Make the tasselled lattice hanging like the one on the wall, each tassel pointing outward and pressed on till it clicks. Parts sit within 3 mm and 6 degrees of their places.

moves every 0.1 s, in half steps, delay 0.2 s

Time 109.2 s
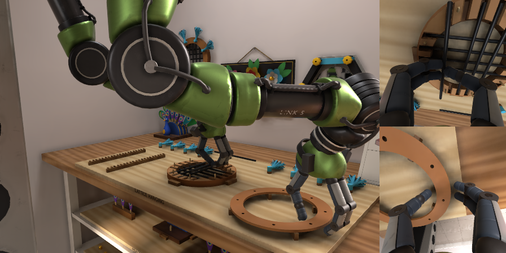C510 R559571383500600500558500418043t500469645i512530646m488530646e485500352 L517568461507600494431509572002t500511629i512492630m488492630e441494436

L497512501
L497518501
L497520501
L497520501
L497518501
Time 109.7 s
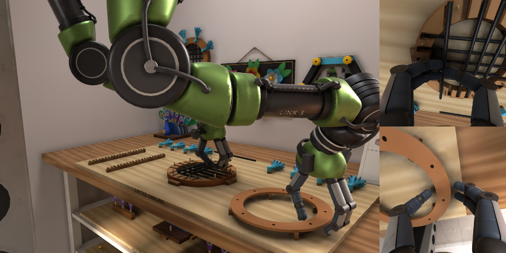C510 R559571383500600500558500418043t500469645i512530646m488530646e485500352 L516570461507600494431509572002t500511629i512492630m488492630e442494436

L498514499
L498512499
hold
hold
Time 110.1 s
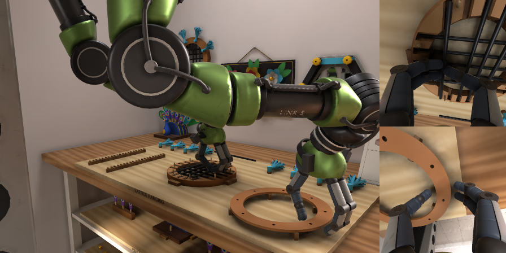C510 R559571383500600500558500418043t500469645i512530646m488530646e485500352 L516573461507600494431509572002t500511629i512492630m488492630e442494436

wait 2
Lt500498499i500502499m500502499
L497498501t500500501i500501500m500501500
Lt500501500i500498500m500498500
L497496501t500503500i500497500m500497500
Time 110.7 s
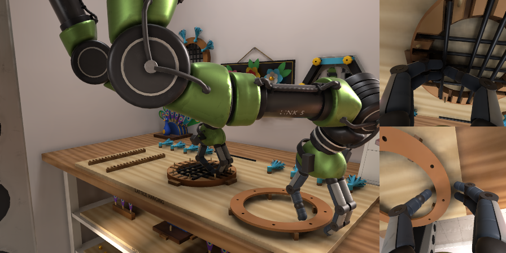C510 R559571383500600500558500418043t500469645i512530646m488530646e485500352 L516574461507600494431509572002t500511629i512492630m488492630e443494436

L498496499t500504499i500496499m500496499
L498494499t500506500i500494500m500494500
L498488499t500504500
L498482499m500496501
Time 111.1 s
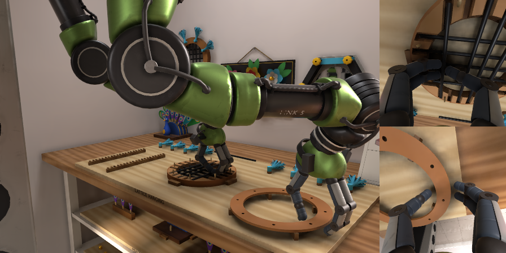C510 R559571383500600500558500418043t500469645i512530646m488530646e485500352 L516573461507600494431509572008t500514629i512489630m488489630e443494436

L499470502
L500462504500504500500
L503462515502512501500
L509470528502524501500
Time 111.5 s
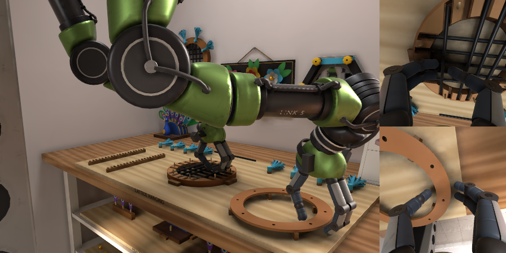C510 R559571383500600500558500418043t500469645i512530646m488530646e485500352 L516571461507600494431509572016t500518629i512484630m488484631e442494436

L518480549503540502500
L527488570503556502500
L534496590505572503500
L538498607505584503500
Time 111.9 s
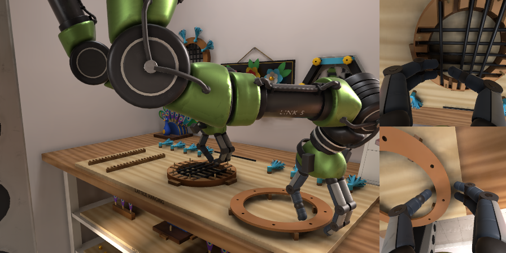C510 R558571383500600500558500418043t500469645i512530646m488530646e485500352 L518566465506600494440508579017t500518629i512484630m488484631e442494437

L544498617506594501500
L545498620507598499500
L546498622508598498500
L544498621509598496500
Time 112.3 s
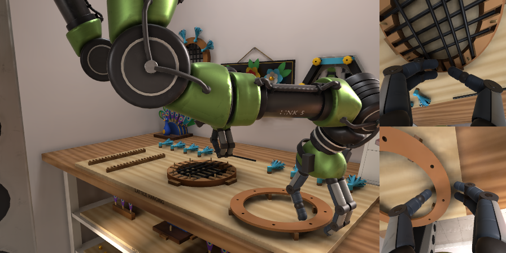C510 R559571383500600500558500418043t500469645i512530646m488530646e485500352 L524566480501600494479506597017t500518629i512484630m488484631e446492441

L545498620509596496500
L541498615509592496500
L537498601507580495500
L530498586506566494500
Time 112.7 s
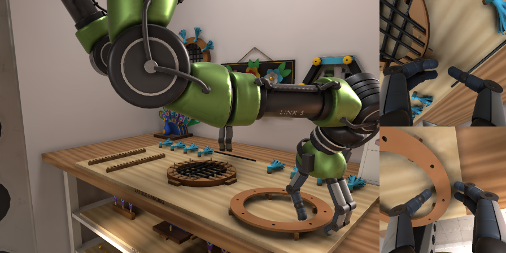C510 R559571383500600500558500418043t500469645i512530646m488530646e485500352 L532566500499600497533503594017t500518629i512484630m488484631e450489449

L523504561506548494500
L514512540503532495500
L504516521502518497500
L501514510
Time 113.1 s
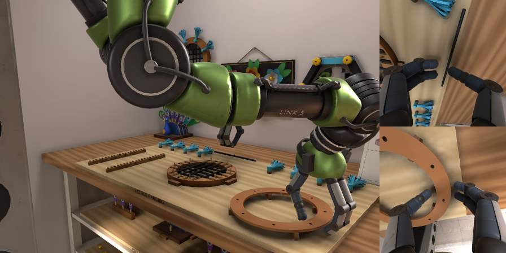C510 R559571383500600500558500418043t500469645i512530646m488530646e485500352 L537566515500600500567499574017t500518629i512484630m488484631e455484458

L499510502
hold
L498500499500500500500
hold
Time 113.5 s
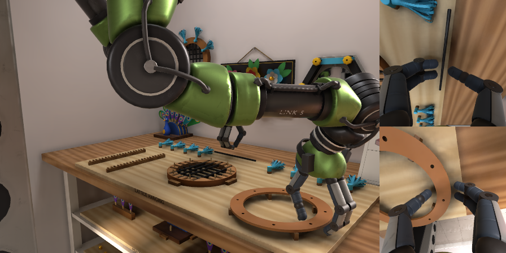C510 R558571383500600500558500418043t500469645i512530646m488530646e485500352 L538569517502600501573498569017t500518629i512484630m488484631e457482460

hold
hold
L498510499
L499522497
L499530497
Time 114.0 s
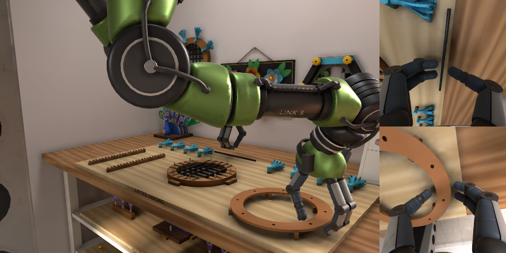C510 R558571383500600500558500418043t500469645i512530646m488530646e485500352 L538569517502600501573498569017t500518629i512484630m488484631e457482461

L500532496
L499528497
L498524496
L494514494
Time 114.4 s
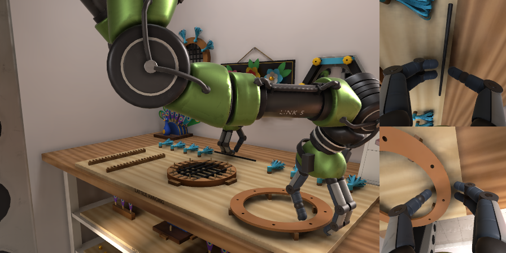C510 R559571383500600500558500418043t500469645i512530646m488530646e485500352 L539574517502600501573498569017t500518629i512484630m488484631e460479462

L487506490
L483502486
L481500485
L485498487
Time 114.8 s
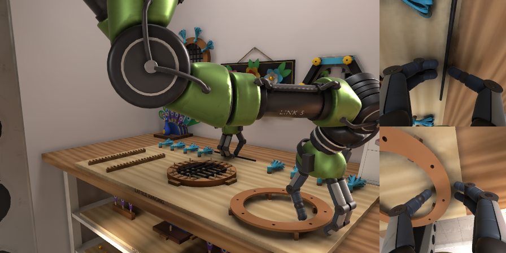C510 R559571383500600500558500418043t500469645i512530646m488530646e485500352 L538577516502600501573498569017t500518629i512484630m488484631e461478463

L487500490
Lt500500501
hold
hold
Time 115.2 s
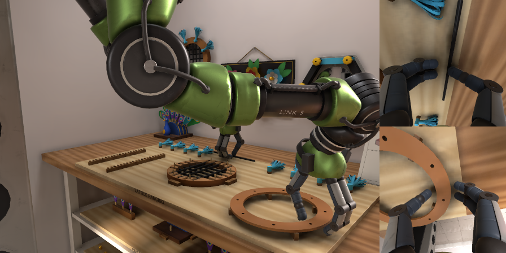C510 R558571383500600500558500418043t500469645i512530646m488530646e485500352 L536576515502600501573498569017t500518629i512484630m488484631e457482460

hold
L502500504
L508498509
L510500510
hold
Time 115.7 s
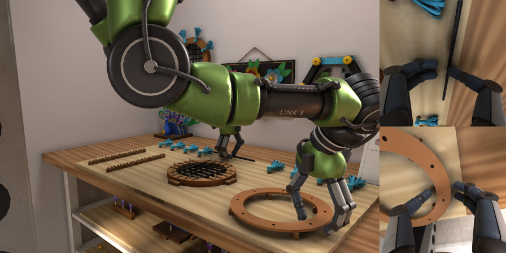C510 R558571383500600500558500418043t500469645i512530646m488530646e485500352 L536576515502600501573498569016t500517629i512484630m488484631e457482460

L502502504
hold
hold
L498502499
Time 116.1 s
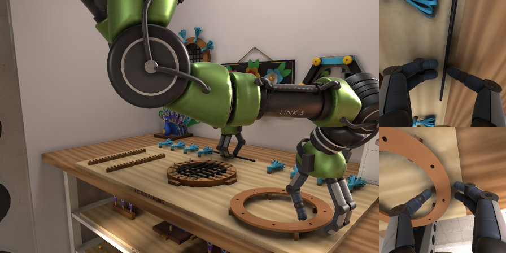C510 R559571383500600500558500418043t500469645i512530646m488530646e485500352 L537577516502600501573498569015t500516629i512484630m488484631e460479462

Lt500503502
hold
L497502498
hold
Lt500504502
hold
Lt500497501i500505500m500505500
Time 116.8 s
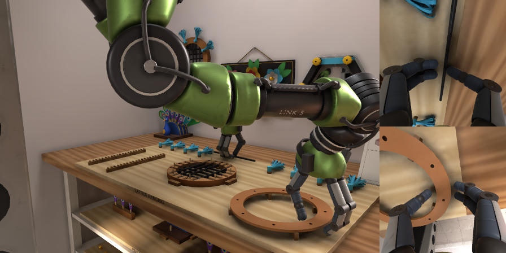C510 R558571383500600500558500418043t500469645i512530646m488530646e485500352 L537577516502600501573498569015t500516629i512484630m488484631e460479462

L498502499t500496501
L499502497m500505500
Lt500495500i500505500m500505500
Lt500495500i500505500m500505500
L494502494t500495500m500505500
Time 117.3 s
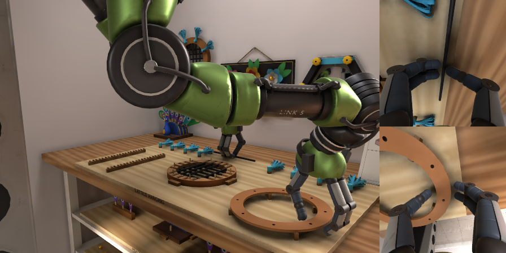C510 R559571383500600500558500418043t500469645i512530646m488530646e485500352 L538577516502600501573497569008t500514629i512488630m488488631e461478463

Lt500495500i500505500m500505499
Lt500498499i500501500m500502499
L495500497t500497498i500501499m500502498
L495500497t500496497i500503498m500503498
